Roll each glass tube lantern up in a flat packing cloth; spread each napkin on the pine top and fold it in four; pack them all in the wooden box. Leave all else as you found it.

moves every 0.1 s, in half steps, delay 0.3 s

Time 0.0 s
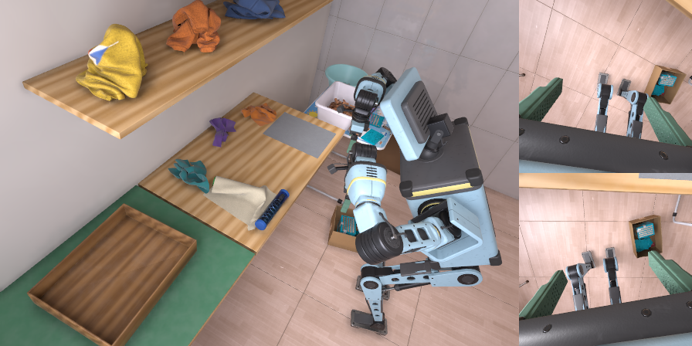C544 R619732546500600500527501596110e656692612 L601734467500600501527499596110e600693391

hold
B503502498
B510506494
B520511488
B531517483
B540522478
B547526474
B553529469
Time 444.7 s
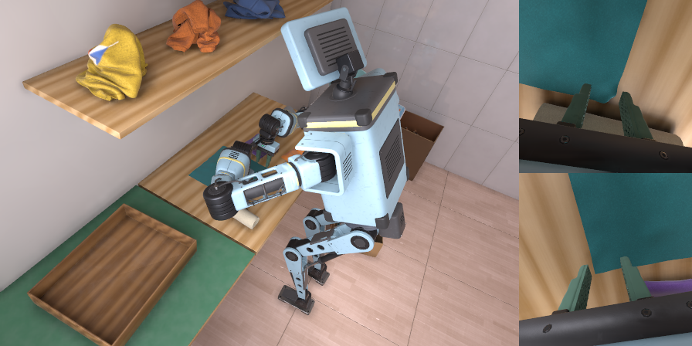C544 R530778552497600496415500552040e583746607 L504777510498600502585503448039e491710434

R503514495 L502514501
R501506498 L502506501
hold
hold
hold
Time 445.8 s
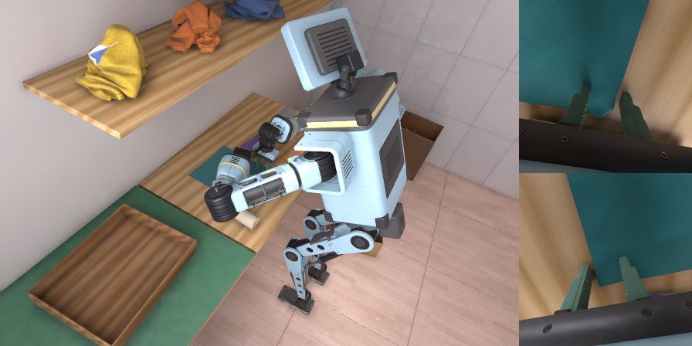C544 R531786551498600499415499553037e585749604 L505785510499600501585502447039e491714435

R500502500
hold
hold
R500504500
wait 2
R497506501500500500497 L497504501498500499495
L496504502498500499491
R496504502498500499495 L496504502
R496504502498500499490 L496504502500500500494
R496504502 L495504501
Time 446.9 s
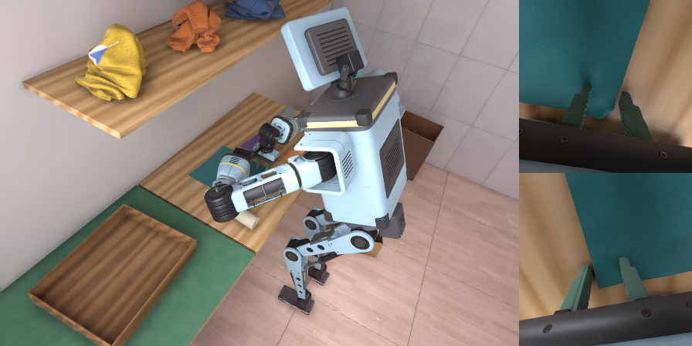C544 R530786551497600500415498553035e585749604 L504785510499600501585502447035e491714435

R496506502499500497497 L496504502500500500497
R495506504 L493504503
R496506502500500500500
R496506502
L497504501
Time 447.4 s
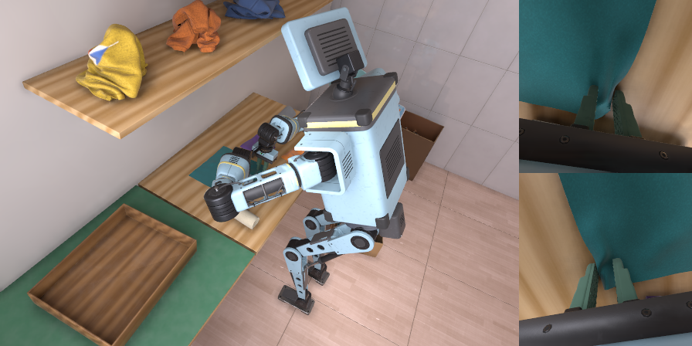C544 R529786551498600499415499553021e584749604 L504785511499600502585502447021e491714436

hold
hold
R496504502500500500495 L496504502500500500495
R495502504500500500490 L493504503500500500490
R494502506 L493504503
R492502505500500500490 L495504501498500499495
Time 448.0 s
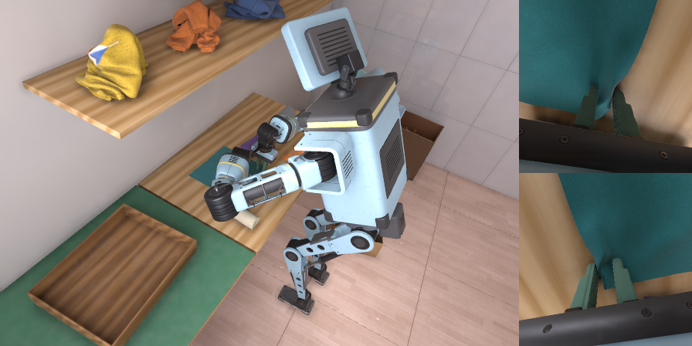C544 R529786551498600499415498553021e584749604 L503785511499600502585502447021e491714436

R492502505 L493504503498500499495
R492502505 L492504505
R495502504498500499493 L493504503500500500500
R497502501498500499494
hold
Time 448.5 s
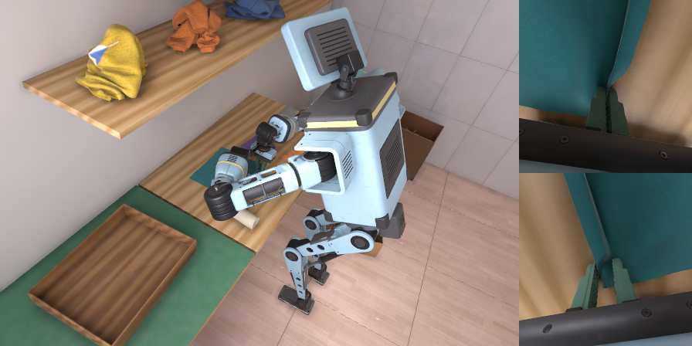C544 R528786552498600500415498553013e584748605 L502785512499600501585501447003e491714437

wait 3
R500500500 L498502499
R497498501 L497498501
R493492503 L493492503
R492484505 L490486505
R488480509502500501500 L486480508
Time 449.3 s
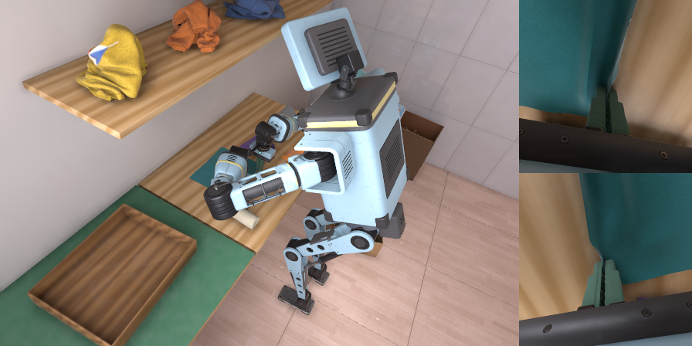C544 R527786553498600499415499553003e583748605 L501785513499600501585501447003e491714437

R481478512 L482478510e491482507
R477478514502500501500 L477476514
R475478515502500501500 L476478513
R474474517 L475476515502500501500
R475474515502500501500 L475476515
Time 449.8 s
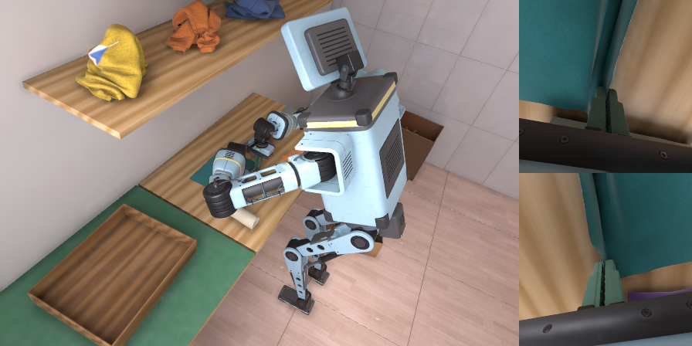C544 R524782555497600499415498553002e581746605 L498781514499600501585502447003e489711438

R475476515 L474474517
R474476517503500502500 L475476515
R474476517 L475476515
R475476515 L475476515
R475476515501500503500 L475476515501500503500
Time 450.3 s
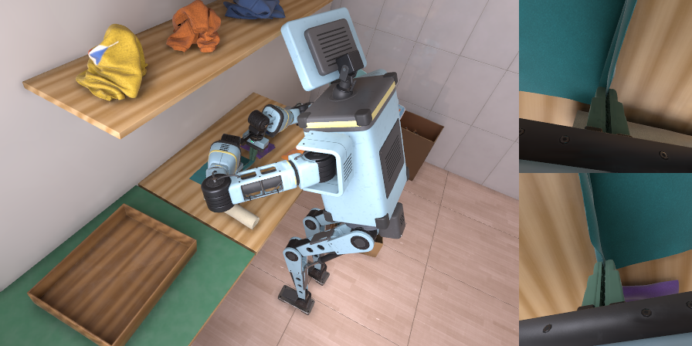C544 R517775559497600501415497553002e576741606 L491774518499600502585502447003e488708441

R475474515 L475476515
R476476516502500501500 L475476515
R477478514502500501500 L477478514
R482484510502500501500 L482484510
R489488507502500501500 L487490506
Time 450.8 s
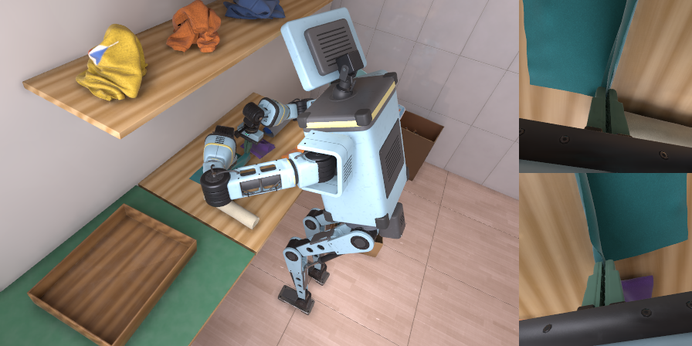C544 R510768563495600502415494553002e572736606 L485768523497600502585503447003e486706444

hold
L499498502
hold
hold
R496504502 L497504501
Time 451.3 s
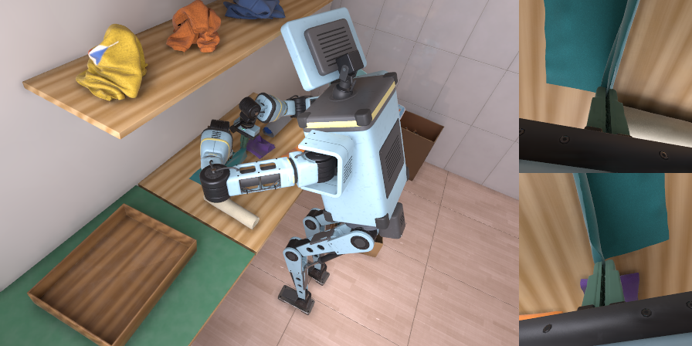C544 R506764566494600503415493553002e570732606 L480764525497600502585503447003e486704447

R491508504 L492508502
R484514507502500501500 L488516504500498500500
R480520509501498503500 L484520507
R477522512501498503500 L480522509
R474524512501498503500 L478522510500498500500
R475522511502498504500 L479524508
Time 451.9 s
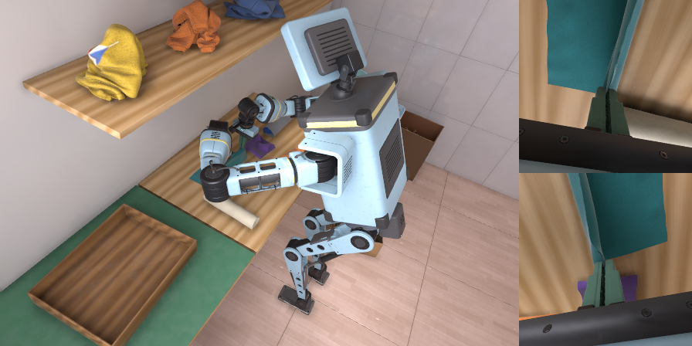C544 R504766566494600504415493553002e569732606 L479765526497600502585504448003e486705448

R475524511 L480526509e499504513
R475522511501498503500 L480524509500498500500
R475524511501498503500 L478522510
R477524512 L479524508500498500500
R477524512502498501500 L479524508
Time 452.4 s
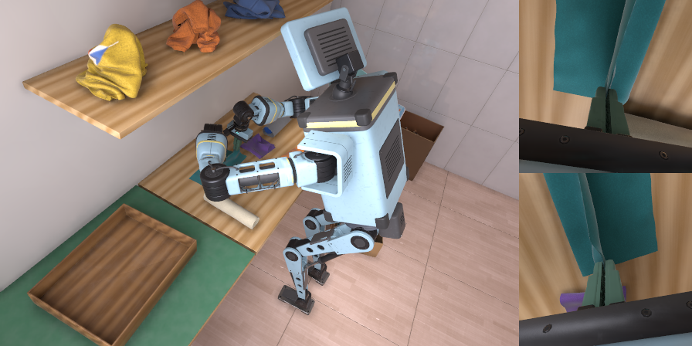C544 R498773570492600505415490551002e568732605 L473772528498600502586503449003e486707451

R474522512502498504500 L478524510
R475524511502498504500 L479524511499498502500
R477524512501498503500 L480522509
R478520510501498503500 L481520508502498501500
R481514508 L487516506
